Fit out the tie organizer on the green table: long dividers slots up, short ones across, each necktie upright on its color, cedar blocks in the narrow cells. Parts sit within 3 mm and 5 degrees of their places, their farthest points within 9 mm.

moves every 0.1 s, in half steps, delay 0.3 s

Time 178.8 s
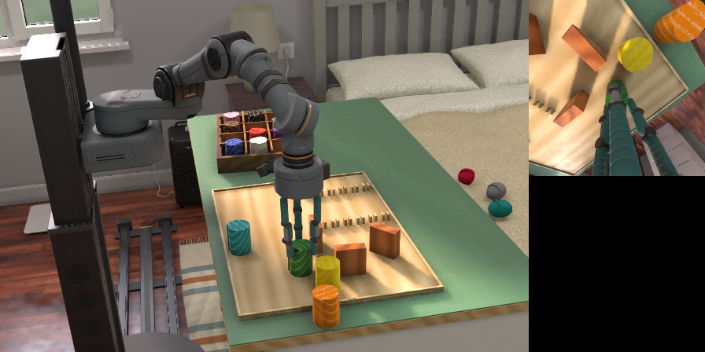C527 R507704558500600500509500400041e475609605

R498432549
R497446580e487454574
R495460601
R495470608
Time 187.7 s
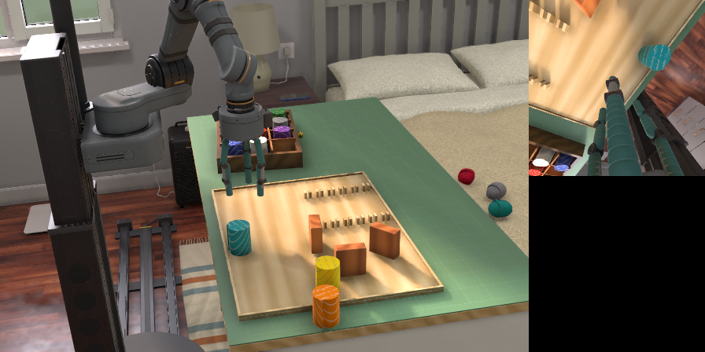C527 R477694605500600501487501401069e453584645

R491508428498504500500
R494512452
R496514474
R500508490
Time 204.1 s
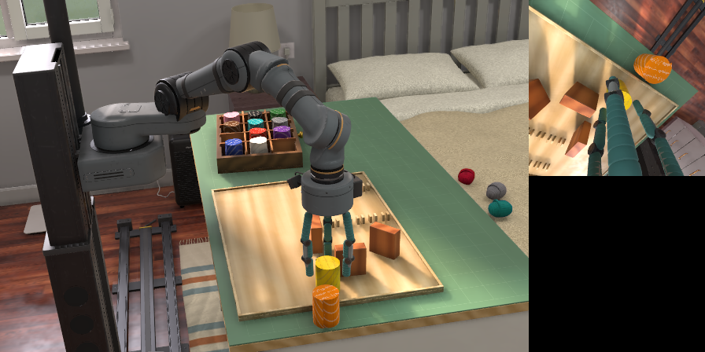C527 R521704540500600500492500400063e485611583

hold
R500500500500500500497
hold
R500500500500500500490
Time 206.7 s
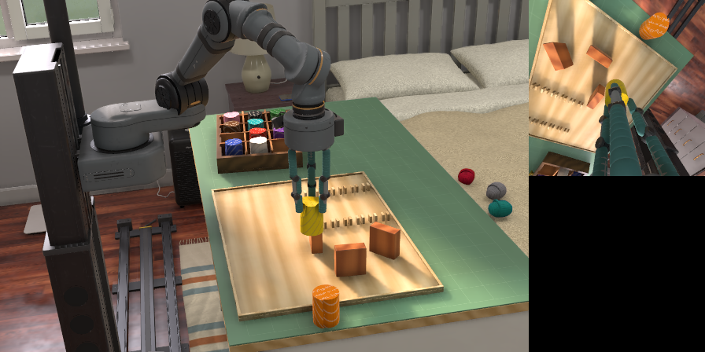C527 R512680568501600499487499401040e472588612

R467494603500506502500
R467496603500506502500
R467496603
R467496603502504502500
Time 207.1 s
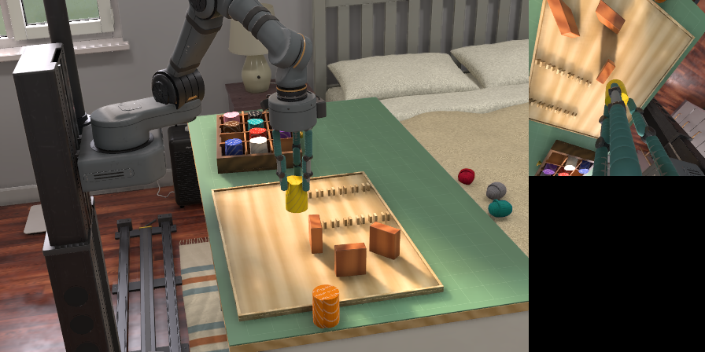C527 R505678590501600500482500402040e463580630

R467498601502506502500
R467498601500506502500
R469498603500506502500
R469498603502506502500
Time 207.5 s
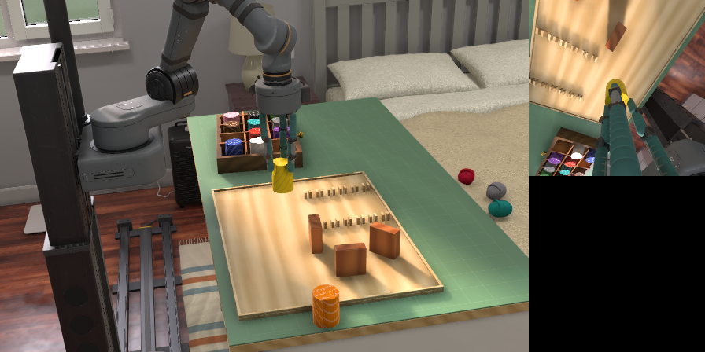C527 R498678613501600500478500402040e453576646

R467500601502506502500
R467500601
R467500603500504502500
R469500601500506500500
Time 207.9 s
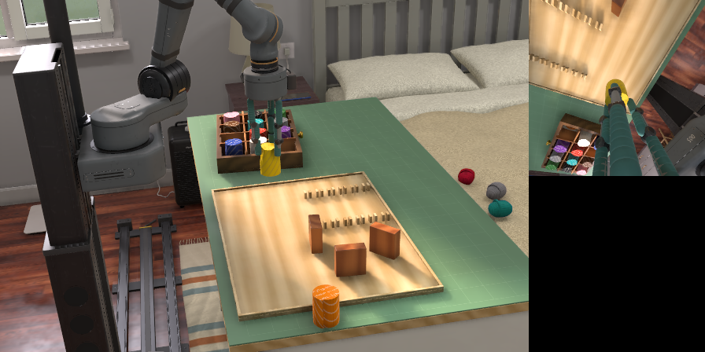C527 R491677636501600500474500404040e443573658

R469502601502506500500
R469502601502506502500
R467502601502506502500
R469502601502506500500
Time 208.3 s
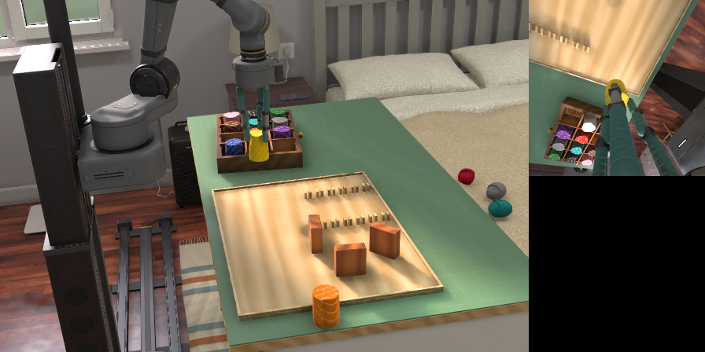C527 R484677659501600500470500405040e433572668

R469504601502506500500
R469504601502506500500
R469506601502506500500e482510539
R469508601502506500500
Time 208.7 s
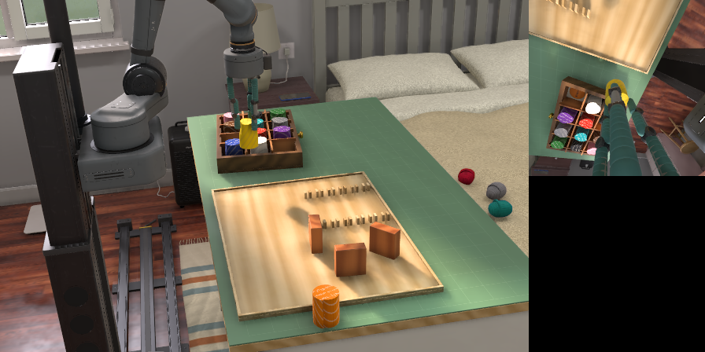C527 R477678681501600500466501406040e427572675

R468508599502506500500
R472510596502504500500
R477514583502504500500
R479516566502504500500
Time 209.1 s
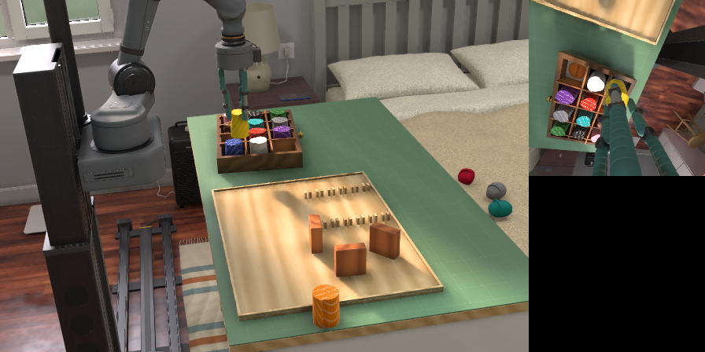C527 R470680704501600500461501408040e424575683

R486518542
R494520520
R501514506
hold
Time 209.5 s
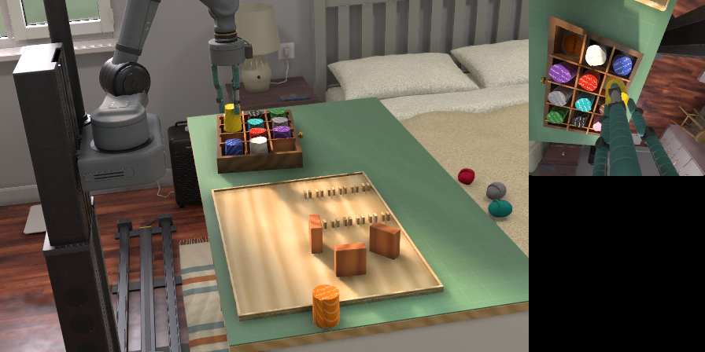C527 R465683721501600500459501409040e425578691

hold
hold
hold
R500520500
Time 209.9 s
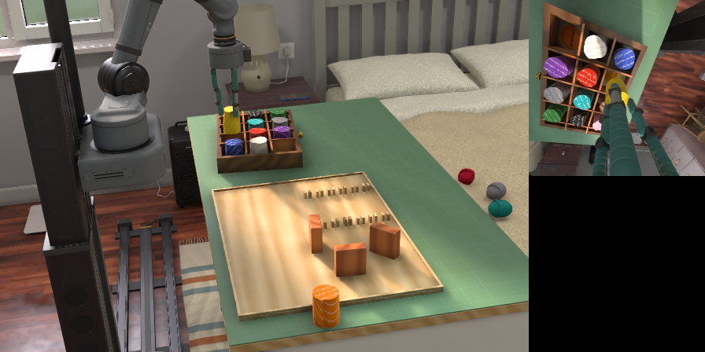C527 R465685723501600501459501409040e425578692

R498542500
R498554500500500498500
R498556500
R498550500
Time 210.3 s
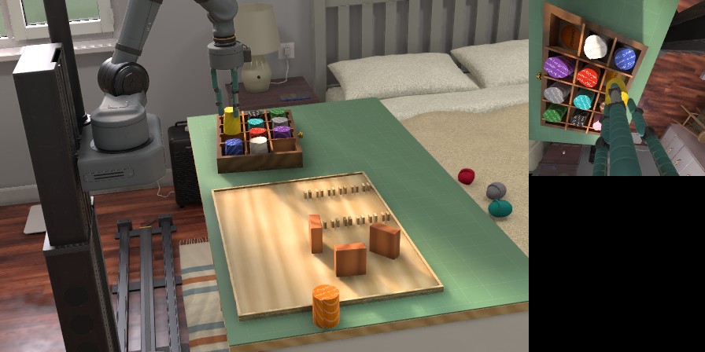C527 R465688722501600501459501409040e427579693

R500538500
R500526500
R500518500500500500520
hold
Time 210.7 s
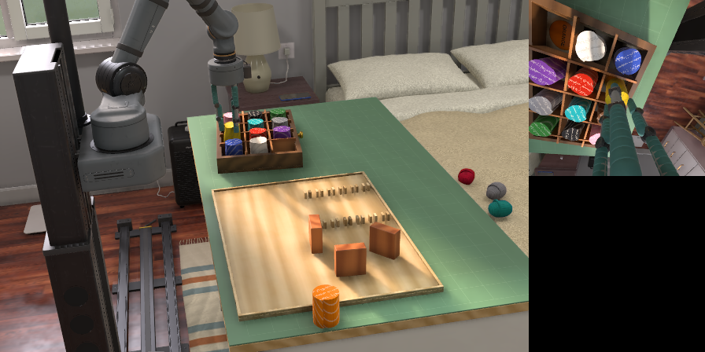C527 R464700723501600501459501409040e431584698

R500502500
hold
R500500500
hold
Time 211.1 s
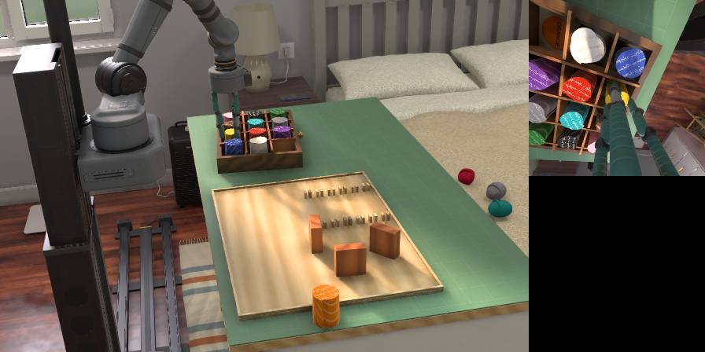C527 R465703723502600501459501409048e432585698

hold
hold
R500476500
R499456496500500500510
R504456481500502500500
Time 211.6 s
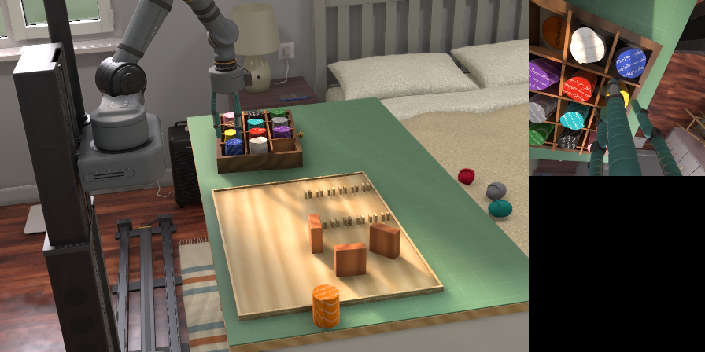C527 R465703723502600501459502409060e432585698

R510470461
R519482435500504502500
R522492413500508502500
R526494400500508500500
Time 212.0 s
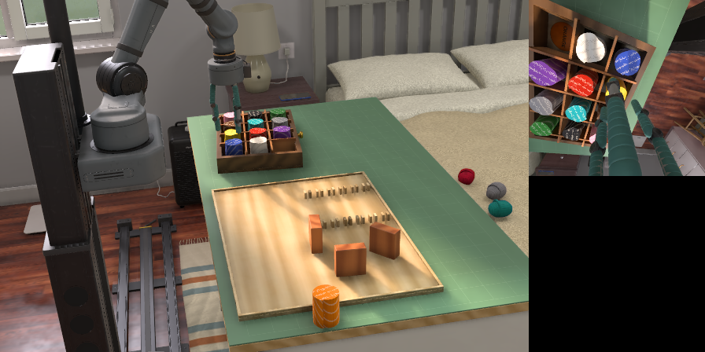C527 R465695720502600501458502409068e429580693

R527496398498508500500
R527496398498508500500e514496458
R528498400498508500500
R525498398498508500500
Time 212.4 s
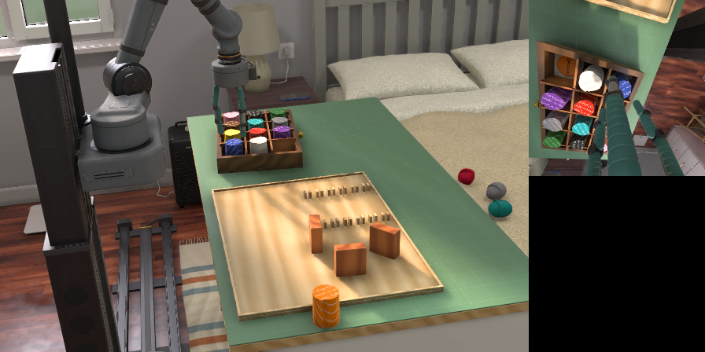C527 R470693700502600502454502411070e431576682

R527498398498508500500
R529498398498506500500
R529498398498506500500
R527500398498508500500
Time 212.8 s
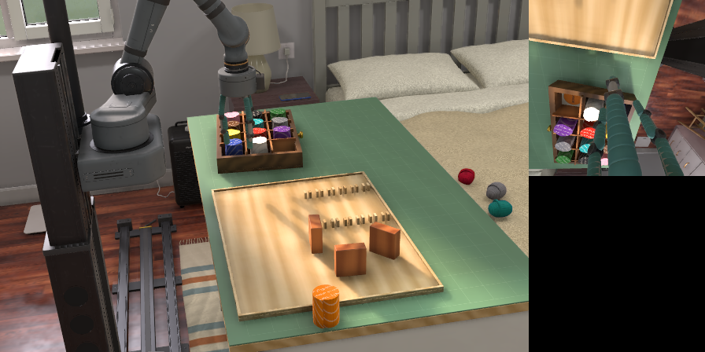C527 R476693678502600502448502414070e435575673

R527500398498508500500
R529500398498508500500
R529498398498508500500
R527500398498508500500
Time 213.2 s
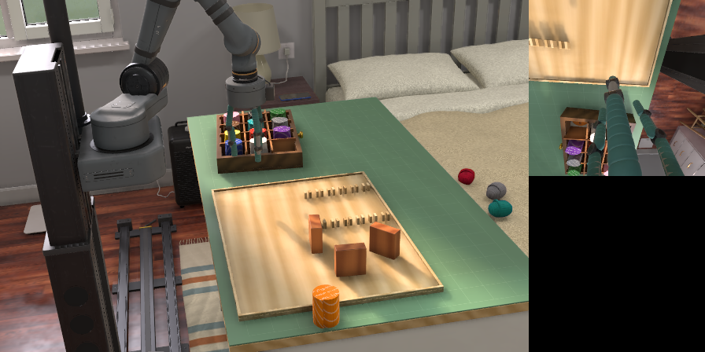C527 R482692655501600502444502417070e443575663

R527500398498508500500
R528500400500508500500
R530500400500508500500
R529500398498508500500e533524444
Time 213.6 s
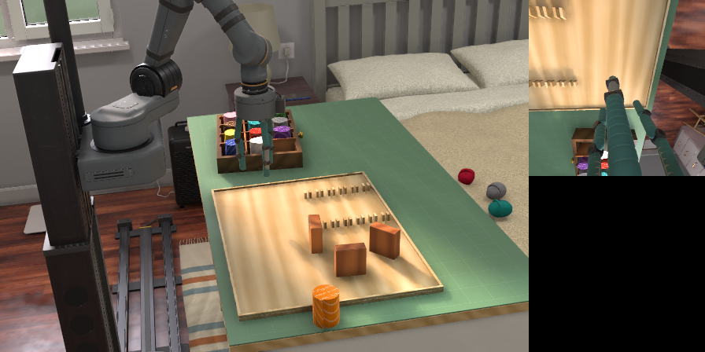C527 R488692632501600501439501421070e451577650

R529500398498508498500e530524440
R526500400498508498500
R529502398498508498500
R529502398500506500500
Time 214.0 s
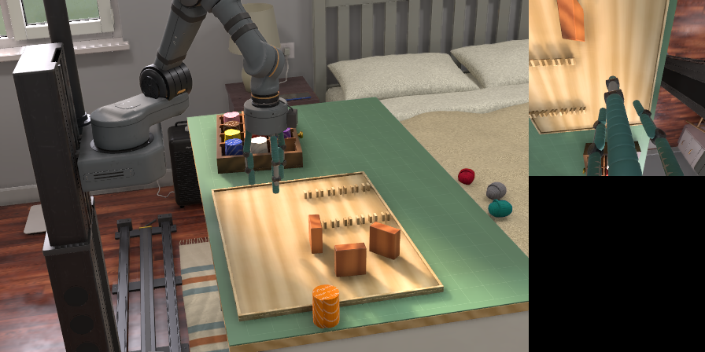C527 R494692610500600501434501425070e459582637

R527502398500506500500
R527502398498508498500
R529502398498508498500
R529502398500508498500
